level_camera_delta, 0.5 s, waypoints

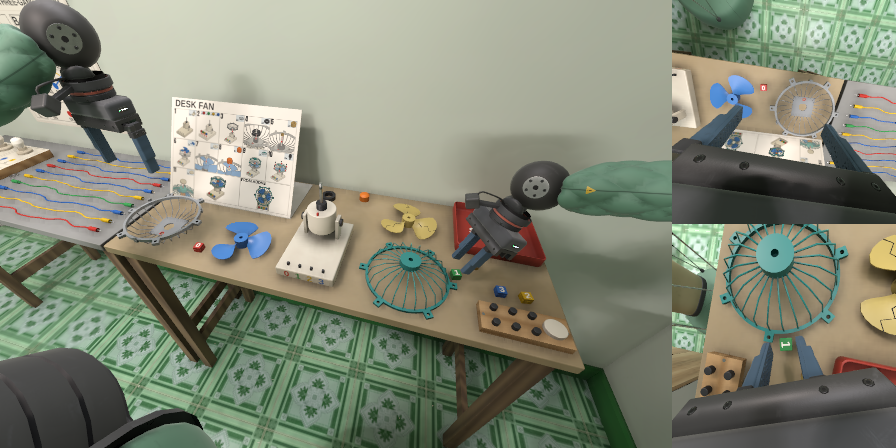R 282 457 406, -40 92 -5, -12 0 99, 33. L -416 262 502, 0 100 0, -93 0 36, 110. Camera 511, 0 65 76, 100 0 0

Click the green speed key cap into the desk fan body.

R500535499500499500500 L500500500500500500500
